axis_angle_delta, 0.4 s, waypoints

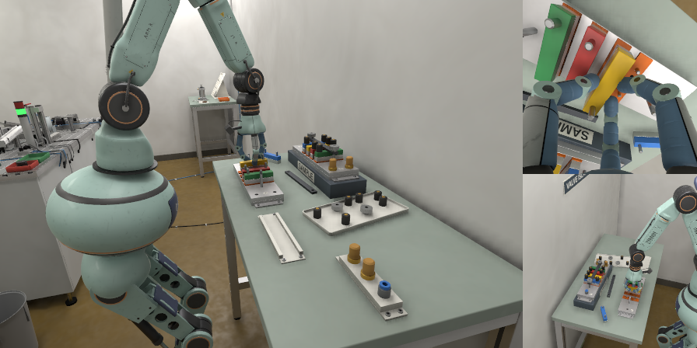R 324 66 76, -1 -4 -100, 1 100 -4, 22, tips 0 -22 146, 13 10 145, -14 10 144. Base. Camera 125 -886 390, 22 91 -35, 97 -25 -4

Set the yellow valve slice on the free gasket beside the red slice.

position: -0.1 0.0 -0.9; rotation: 0.83 0.55 -0.05 1.5; gripper: 0.7; thumb: 0.0 0.7 -0.2; index: -0.3 -0.4 -0.2; middle: 0.2 -0.3 -0.1
base: 0.0 0.0 0.0
